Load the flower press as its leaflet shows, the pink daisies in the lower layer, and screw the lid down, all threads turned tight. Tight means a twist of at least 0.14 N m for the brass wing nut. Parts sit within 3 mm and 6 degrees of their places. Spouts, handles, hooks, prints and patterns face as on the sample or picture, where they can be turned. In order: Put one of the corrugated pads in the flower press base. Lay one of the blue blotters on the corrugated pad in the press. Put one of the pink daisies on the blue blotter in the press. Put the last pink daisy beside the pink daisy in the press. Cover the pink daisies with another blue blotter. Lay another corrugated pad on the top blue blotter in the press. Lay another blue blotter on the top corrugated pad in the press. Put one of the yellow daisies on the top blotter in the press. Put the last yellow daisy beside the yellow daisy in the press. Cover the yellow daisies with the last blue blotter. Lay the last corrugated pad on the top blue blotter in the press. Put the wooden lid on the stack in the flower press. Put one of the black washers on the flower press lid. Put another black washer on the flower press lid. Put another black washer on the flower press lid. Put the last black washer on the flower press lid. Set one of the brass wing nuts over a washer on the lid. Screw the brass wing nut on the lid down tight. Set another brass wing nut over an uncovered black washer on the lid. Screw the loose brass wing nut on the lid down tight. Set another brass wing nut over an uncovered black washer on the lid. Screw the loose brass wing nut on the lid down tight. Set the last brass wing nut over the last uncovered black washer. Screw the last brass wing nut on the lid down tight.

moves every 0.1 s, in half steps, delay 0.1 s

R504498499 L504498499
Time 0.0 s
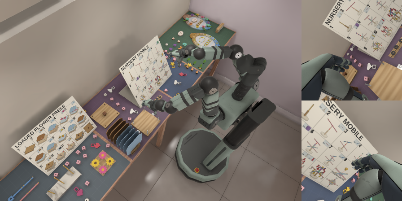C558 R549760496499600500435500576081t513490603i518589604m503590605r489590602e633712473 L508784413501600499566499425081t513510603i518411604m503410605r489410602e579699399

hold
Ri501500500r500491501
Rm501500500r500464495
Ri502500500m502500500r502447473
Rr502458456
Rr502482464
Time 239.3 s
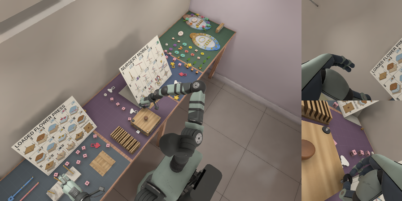C558 R498831445499600500401499511009t515524591i515552592m506538552r492535547e580744429 L411756295444571541559570459063t512499605i520423605m505423606r492466555e463777214

R502502499
R502506499
R502508499
R502508499
R502508499
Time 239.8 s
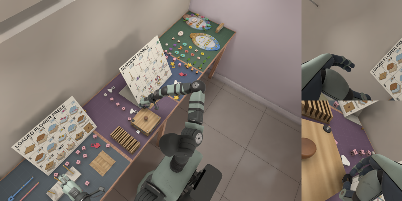C558 R498832445499600500401499510009t515524591i515552592m506538552r492535547e579745429 L411756295444571541559570459063t512499605i520423605m505423606r492466555e463777214

R502510499
R502510499
R502508499
R502508499
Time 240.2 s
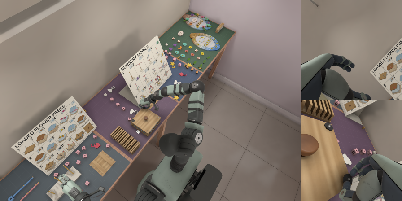C558 R498835445499600500401499511009t515524591i515552592m506538552r492535547e578746430 L411756295444571541559570459063t512499605i520423605m505423606r492466555e463777214

hold
hold
hold
Rt500502499i500497499
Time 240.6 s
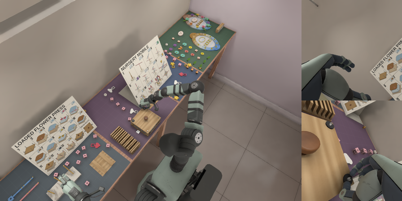C558 R498836445499600500401499510009t515524591i515552592m506538552r492535547e578746430 L411756295444571541559570459063t512499605i520423605m505423606r492466555e463777214

Rt500500499i500499500
Rt500499500i500501500
hold
Rt500498501i500502500
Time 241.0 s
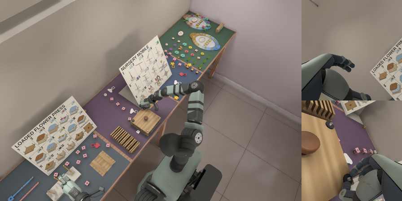C558 R498836445499600500401499510009t515523591i515553592m506538552r492535547e578746430 L411756295444571541559570459063t512499605i520423605m505423606r492466555e463777214

Rt499496500i499506500m500499504r500499504
Rt499493501i499508500m500500505r500498505
Rt499496500m500500505r500499506
Rt500498499m500500505r500500505
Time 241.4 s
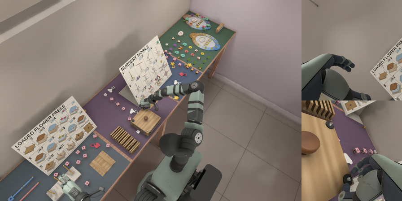C558 R498836445499600500401499510016t514519591i515558592m506537556r492534550e578746430 L411756295444571541559570459063t512499605i520423605m505423606r492466555e463777214

Ri499501500m500500504
R502496499m500499504
R502490499
R502480499e510498497
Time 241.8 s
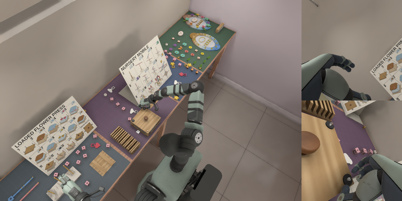C558 R498836445499600500401499510020t514517590i514561592m506537561r492534555e578746430 L411756295444571541559570459063t512499605i520423605m505423606r492466555e463777214

R501468498
R501466498
R502474499
R502486499
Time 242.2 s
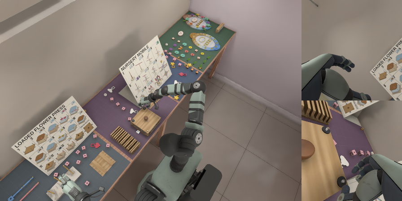C558 R498830445499600500401499510019t514517590i514561592m506536562r492534555e581744429 L411756295444571541559570459063t512499605i520423605m505423606r492466555e463777214

R502494499
R502498499
hold
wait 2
R521506523
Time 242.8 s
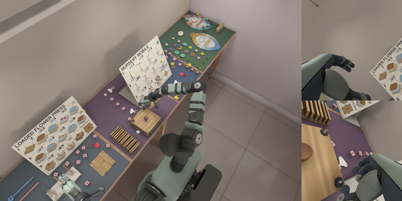C558 R498828445499600500401499510019t514517590i514561592m506536562r492534555e581744428 L411756295444571541559570459063t512499605i520423605m505423606r492466555e463777214

R543516548
R558526562
R558530564
R558532564500502500500
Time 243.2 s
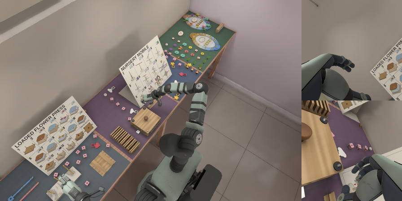C558 R505832453499600500401499510019t514517590i514561592m506536562r492534555e585747429 L410756295444571541559570459063t512499605i520423605m505423606r492466555e463777214

R558534564
R556534563
R555534561
R542526546
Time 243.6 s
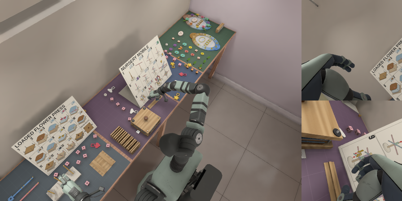C558 R517839467499600499401499511019t514517590i514561592m506536562r492534555e588752429 L411756295444571541559570459063t512499605i520423605m505423606r492466555e463777214

R527516530
R512506513
R505500503
hold
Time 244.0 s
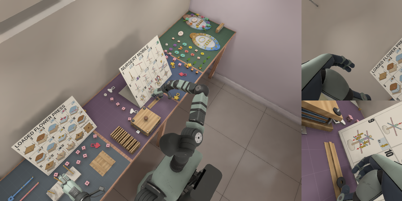C558 R524843474499600499401499511019t514517590i514561592m506536562r492534555e588755430 L411756295444571541559570459063t512499605i520423605m505423606r492466555e463777214

hold
R499510498
R499520498502500501500
R501524498
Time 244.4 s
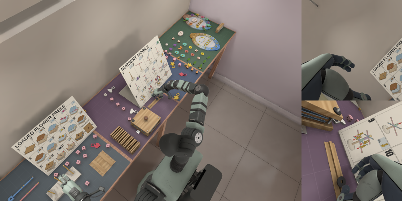C558 R524844474499600500401499511019t514517590i514561592m506536562r492534555e587756431 L411756295444571541559570459063t512499605i520423605m505423606r492466555e463777214

R501522498
R501516498
R499510498
hold
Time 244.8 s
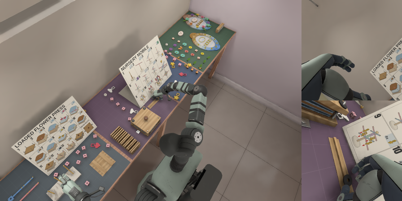C558 R524849474498600501401498511019t514517590i514561592m506536562r492534555e586758431 L411756295444571541559570459063t512499605i520423605m505423606r492466555e463777214

R502500499
hold
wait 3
Rt500503500i500496500
Rt501507500i501495500
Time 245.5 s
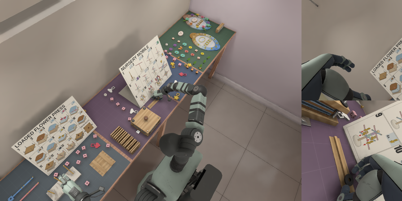C558 R524850475498600501401498511019t514517590i514561592m506536562r492534555e586759431 L411756295444571541559570459063t512499605i520423605m505423606r492466555e463777214

Rt501510500i501495500
Ri501495500
Rt499500500i501495500
Rt499494500i500499500
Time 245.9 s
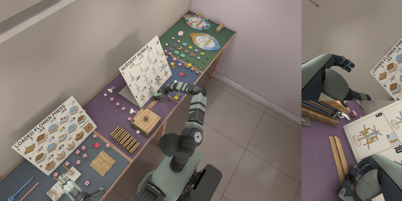C558 R524850475498600501401498511008t515526591i515555592m506536562r492534555e586759431 L411756295444571541559570459063t512499605i520423605m505423606r492466555e463777214

Rt500497499i500498498m500500499r500500499
Rt500502499i500495498m500500497r500500497
R501496498t501505499i501495498
R501490498t500503499m500500497
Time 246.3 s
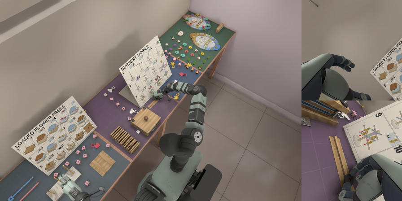C558 R524850475498600501401498511009t514523590i515552591m506536560r492534553e586759431 L411756295444571541559570459063t512499605i520423605m505423606r492466555e463777214

R502482499t500504499i500496499m500500497r500500498
R502472499t500505498i500495498r500500498e515496496
R501470498i501495498m500500497r500500498e512494497
R501478498i501494498r500500498
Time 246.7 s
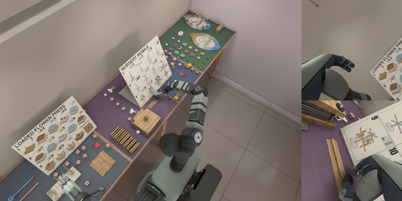C558 R524845475498600501401498511008t514523591i515552591m506536557r492534551e588758431 L411756295444571541559570459063t512499605i520423605m505423606r492466555e463777214

R501488498
R499494498m500500498r500501498
hold
R502498499
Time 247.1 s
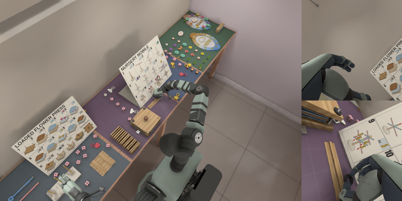C558 R524843474498600501401498511008t515524591i515552592m506536555r492535549e589756430 L411756295444571541559570459063t512499605i520423605m505423606r492466555e463777214

Rm500501499r500501499
hold
R501496496
R497492484500494500500
R495484468500488500500
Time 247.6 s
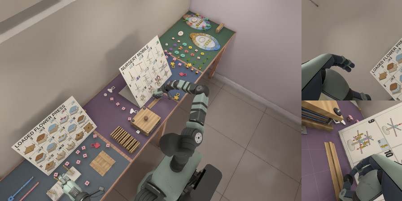C558 R524843474498600501401498511009t515524591i515552592m506537553r492536547e589756430 L411756295444571541559570459063t512499605i520423605m505423606r492466555e463777214

R488472445500478500500
R484462423500470500500
R480458410500464500500
R479460406500464500500
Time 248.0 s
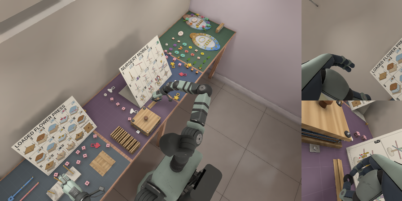C558 R520837461498600501400498493009t515524591i515552592m506537553r492536547e592752428 L411756295444571541559570459063t512499605i520423605m505423606r492466555e463777214

R479464404500462500500e501470489
R479468404499462498500e498472492
R479472406499464498500
R479476404500464500500
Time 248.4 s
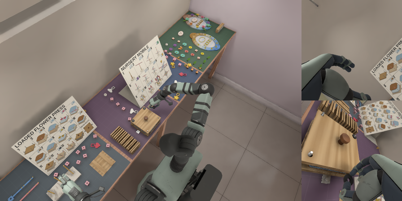C558 R516831444498600501405499469009t515524591i515552592m506537553r492536547e593746426 L411756295444571541559570459063t512499605i520423605m505423606r492466555e463777214

R477484400500462500500
R478492402498464501500
R478500402498464501500
R478506402498462501500
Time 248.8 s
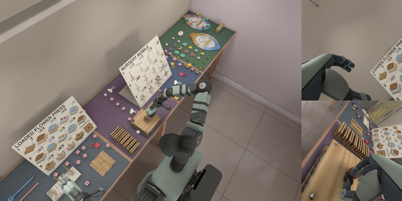C558 R511827423499600501417499445009t515524591i515552592m506537553r492536547e587740425 L411756295444571541559570459063t512499605i520423605m505423606r492466555e463777214

R480512404500464500500
R480518410500466500500
R486516429500474500500
R491512455498482501500e464504504
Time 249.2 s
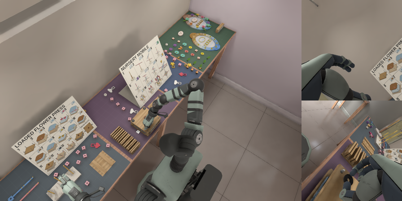C558 R506830401499600501436500423009t515524591i515552592m506537553r492536547e575736426 L410756294444571541559570459063t512499605i520423605m505423606r492466555e463777214

R498504478e484506503
Re496504501
R502498501500500500500
hold
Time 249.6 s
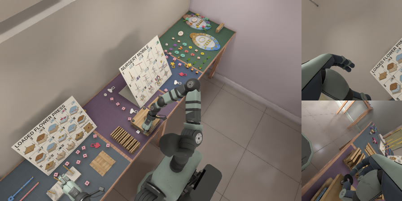C558 R505831397499600500440499420009t515524591i515552592m506537553r492536547e570737427 L411756295444571541559570459063t512499605i520423605m505423606r492466555e463777214

hold
R502502499
hold
R502504501
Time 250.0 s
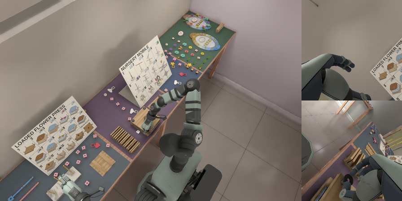C558 R505831397499600500440499420009t515524591i515552592m506537553r492536547e569737427 L410756294444571541559570460063t512499605i520423605m505423606r492466555e463777214

R502508501
R502510501
R502510501
R502510501
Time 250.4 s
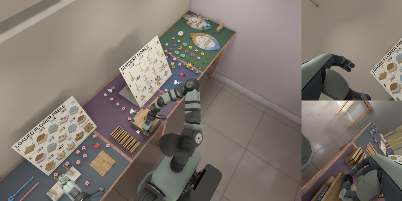C558 R505833397499600500440499420009t515524591i515552592m506537553r492536547e569737427 L410756294444571541559570459063t512499605i520423605m505423606r492466555e463777214

R502510499
R502508499
R502508499
hold
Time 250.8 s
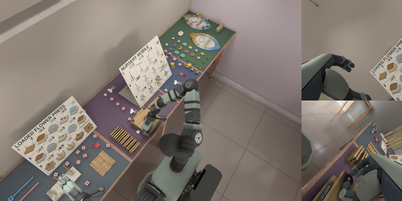C558 R505835397499600500440499420009t515524591i515553592m506537553r492536547e568739428 L410756294444571541559570459063t512499605i520423605m505423606r492466555e463777214

Rt499504498i501493496m500501499
hold
hold
hold
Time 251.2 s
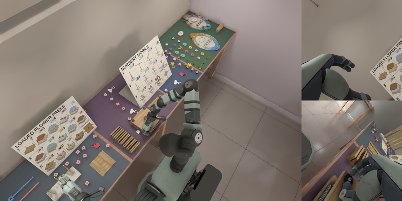C558 R505836397499600500440499420009t514524591i515552592m506538552r492536547e567739428 L410756294444571541559570459063t512499605i520423605m505423606r492466555e463777214

hold
R502500501
hold
hold
Rt500502499i501497498
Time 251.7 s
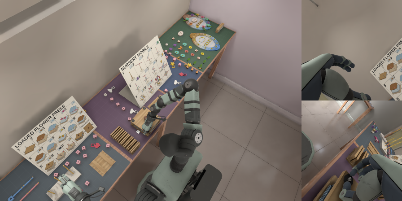C558 R505836397499600500440499420009t514524591i515552592m506538552r492536547e567739428 L410756294444571541559570460063t512499605i520423605m505423606r492466555e463777214

Rt501500500i500499500
R502500501t500499500i500501500
hold
Rt499498500i500502500
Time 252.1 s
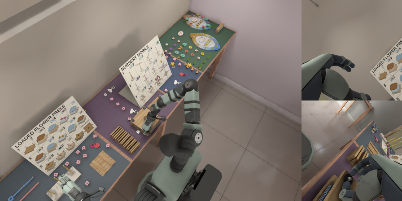C558 R505836397499600500440499420010t515523591i515553592m506538552r492536547e567739428 L410756294444571541559570459063t512499605i520423605m505423606r492466555e463777214

hold
Rt499495500i499505500
Rt500494500i499508500m500499504r500499504
Rt500496500i499506500m500498506r500498505
Rm500499507r500498506
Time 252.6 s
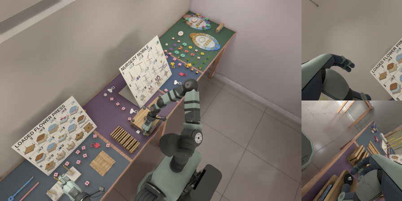C558 R505836397499600500440499420017t513518591i514558592m506538553r492536548e567739428 L410756295444571541559570459063t512499605i520423605m505423606r492466555e463777214

Rm500500505r500499504
Rm500500504r500500503
R502496499
R502490499
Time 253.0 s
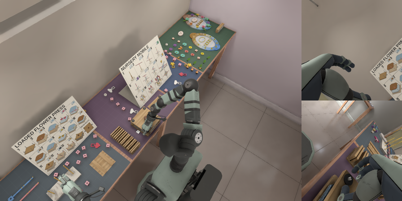C558 R505836397499600500440499420020t514517591i514561592m506537561r492534554e567739428 L410756295444571541559570459063t512499605i520423605m505423606r492466555e463777214

R502480499
R502468501
R502466499
R502474499
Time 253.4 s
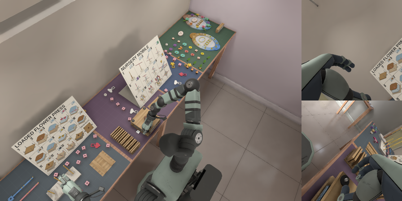C558 R505832397499600500440499420020t514517591i514561592m506536562r492534555e569737427 L410756295444571541559570459063t512499605i520423605m505423606r492466555e463777214

R502486499
R502494501
hold
hold
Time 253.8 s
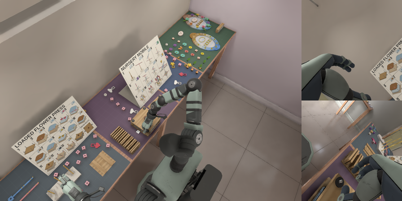C558 R505828397499600500440499420020t514517591i514561592m506536562r492534555e571735426 L410756294444571541559570460063t512499605i520423605m505423606r492466555e463777214

hold
R506494515500506500500
R513490538500514500500
R521484567501522502500
R528482590500530500500e568516497
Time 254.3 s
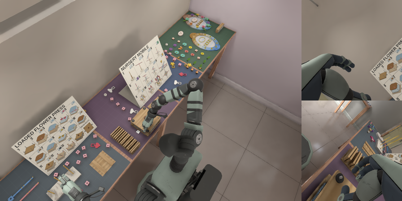C558 R506827401499600500437499423020t514517591i514561592m506536562r492534555e575735425 L410756294444571541559570459063t512499605i520423605m505423606r492466555e463777214

R531484599500536500500
R531492601500536500500
R530500604502536499500
R530508604502536499500
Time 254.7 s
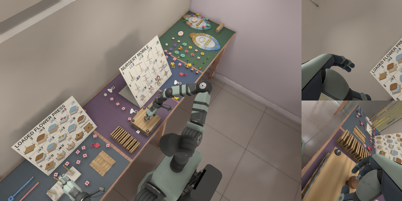C558 R512825421498600500420498440020t514517591i514561592m506536562r492534555e588739424 L411756295444571541559570459063t512499605i520423605m505423606r492466555e463777214

R531518601500536500500
R531526601500536500500
R531530599500536500500
R528532598502536499500e503534512
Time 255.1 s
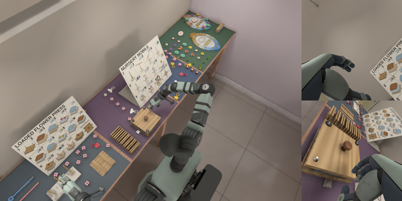C558 R518828443499600499407499464020t514517591i514561592m506536562r492534555e593744425 L411756295444571541559570459063t512499605i520423605m505423606r492466555e463777214

R528534598502536499500e499536513
R528536596502536499500e492536515
R527540594500536500500
R526540590501534502500
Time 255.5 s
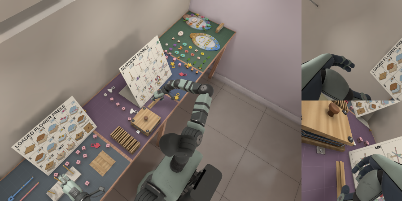C558 R524836465499600500401499490020t514517591i514561592m506536562r492534555e593751428 L411756295444571541559570459063t512499605i520423605m505423606r492466555e463777214

R522532569502526501500
R515520546502518499500
R506508521502510499500
R502500506
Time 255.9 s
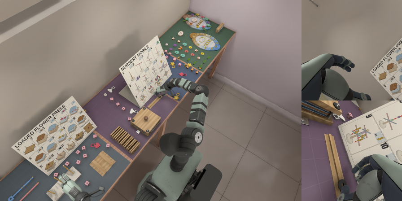C558 R529843480499600500400499510020t514517591i514561592m506536562r492534555e588757431 L411756295444572541559570459063t512499605i520423605m505423606r492466555e463777214

hold
hold
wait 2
R499498496
hold
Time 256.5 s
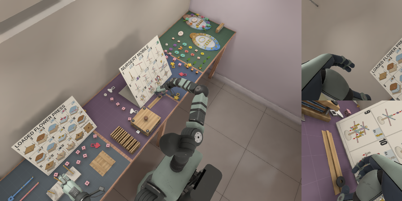C558 R529843481499600501401499511020t514517591i514561592m506536562r492534555e588758431 L411756295444571541559570459063t512499605i520423605m505423606r492466555e463777214

hold
hold
R501508498498500501500
R503518497
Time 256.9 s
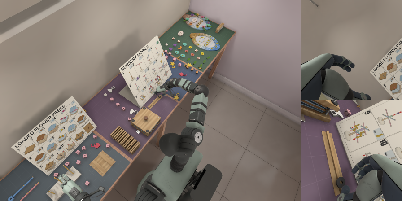C558 R529843481499600501401499511020t514517591i514561592m506536562r492534555e588758431 L411756295444571541559570459063t512499605i520423605m505423606r492466555e463777214

R503524497
R502522499
R502516499
R501508498
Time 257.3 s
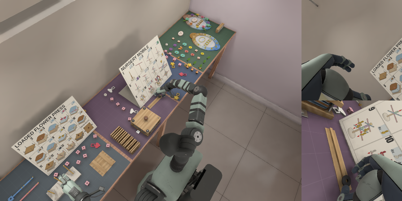C558 R529848481499600500401499511020t514517591i514561592m506536562r492534555e587760432 L411756295444571541559570459063t512499605i520423605m505423606r492466555e463777214

R501502498
hold
hold
Rt501504500i501496500
Rt501508500i501495500
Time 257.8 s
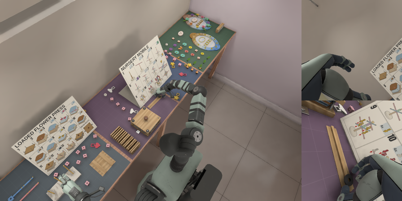C558 R529849481499600500401499511020t514517591i514561592m506536562r492534555e586761432 L411756295444571541559570459063t512499605i520423605m505423606r492466555e463777214

Rt501510500i501495500
Rt500503500i500495500
Ri500495500
Rt500499500
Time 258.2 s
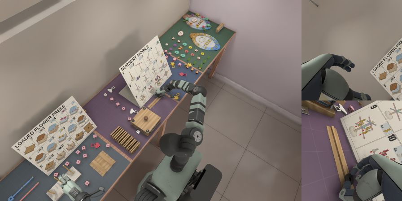C558 R529849481499600500401499511009t514524591i514555592m506536562r492534555e586761432 L411756295444571541559570459063t512499605i520423605m505423606r492466555e463777214

Rt500502499i500500499
Rt500500499i500498499
Rt500502498i501496498m500500498r500500498
Ri501495498m500500497
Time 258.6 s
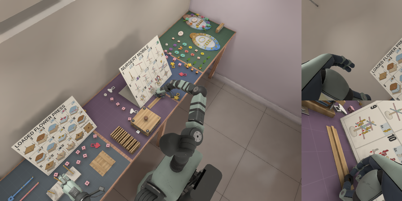C558 R529849481499600500401499511008t514524591i515553591m506536562r492534555e586761432 L411756295444571541559570459063t512499605i520423605m505423606r492466555e463777214

R499496498t501505498i501495498r500500497
R499492498m500500497
R502482499r500500498
R502472499t500504498m500500497r500500498
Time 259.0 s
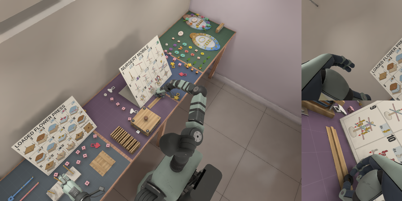C558 R529848481499600500401499511008t515524591i515553591m506536558r492534552e586760432 L411756295444571541559570459063t512499605i520423605m505423606r492466555e463777214

R501472498
R501478498i501494498m500500497r500500498
R502486499
Rm500500498r500500498
